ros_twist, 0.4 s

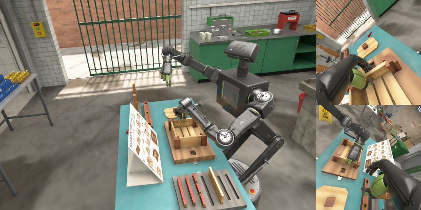R 403 -272 307, 0 0 -100, 50 87 0, 46, tips 15 16 124, 24 77 125, 6 77 125, -10 40 66, -21 39 59. L 387 -92 96, 0 -3 -100, 24 97 -3, 20, tips 15 -29 125, 23 -64 125, 6 -64 126, -10 -41 65, -22 -40 58. Base. Camera 938 972 903, -29 -82 -49, -93 36 -6

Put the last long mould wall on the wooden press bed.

right_twist: {linear: {x: 0.000, y: 0.000, z: 0.000}, angular: {x: 0.00, y: 0.00, z: 0.00}}
right_gripper: {position: 0.046}
right_thumb: {thumb_x: 0.000, thumb_y: 0.000, thumb_z: 0.000}
right_index: {index_x: 0.000, index_y: 0.000, index_z: 0.000}
right_middle: {middle_x: 0.000, middle_y: 0.000, middle_z: 0.000}
right_ring: {ring_x: 0.000, ring_y: 0.000, ring_z: 0.000}
right_little: {little_x: 0.000, little_y: 0.000, little_z: 0.000}
left_twist: {linear: {x: 0.000, y: -0.001, z: 0.119}, angular: {x: 0.00, y: 0.00, z: 0.00}}
left_gripper: {position: 0.020}
left_thumb: {thumb_x: 0.000, thumb_y: 0.000, thumb_z: 0.000}
left_index: {index_x: 0.000, index_y: 0.000, index_z: 0.000}
left_middle: {middle_x: 0.000, middle_y: 0.000, middle_z: 0.000}
left_ring: {ring_x: 0.000, ring_y: 0.003, ring_z: 0.002}
left_little: {little_x: 0.002, little_y: 0.003, little_z: 0.005}
cmd_vel: {linear: {x: 0.000, y: 0.000}, angular: {z: 0.000}}
